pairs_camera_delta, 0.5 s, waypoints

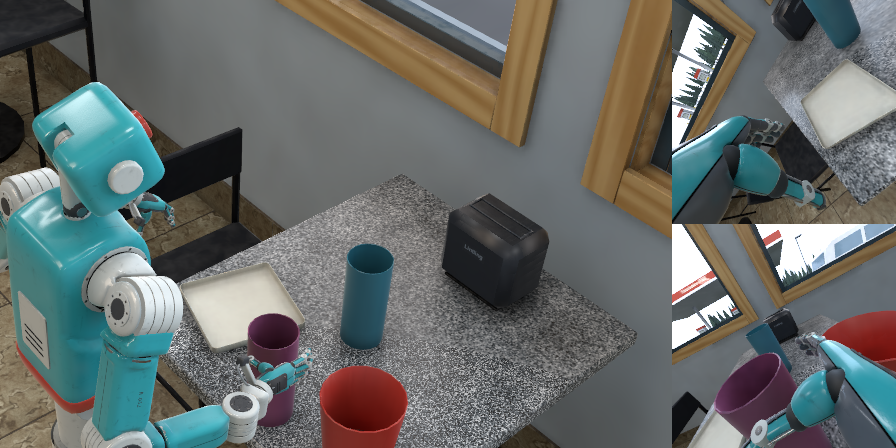R -102 214 1696, -21 -50 84, 98 -7 20, 63, tips 10 -24 69, 14 87 70, 2 88 71, -8 88 68, -21 83 54. L -339 12 1888, -8 78 62, -74 37 -56, 63, tips 10 8 81, 14 -69 82, 3 -70 83, -8 -70 80, -19 -69 68. Camera 1429, 7 -78 -62

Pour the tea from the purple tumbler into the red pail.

R: position x=-4 y=+37 z=+30 index index_x=+0 index_y=+0 index_z=+1 middle middle_x=+0 middle_y=+0 middle_z=+0 little little_x=+0 little_y=+0 little_z=+0 | L: position x=-3 y=+38 z=+30 rotation rx=+0.1 ry=+0.0 rz=+0.0
